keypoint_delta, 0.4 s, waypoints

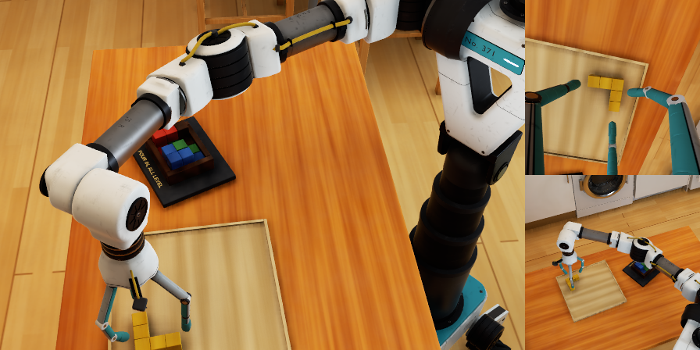R -189 983 562, 0 100 0, -98 0 18, 91, tips 0 -71 200, 33 18 199, -40 23 199. Base. Camera 1050, 0 75 66, 100 0 0

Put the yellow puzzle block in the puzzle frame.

R501538499503500500494499501t500500500i500500500m500500500 B500500500
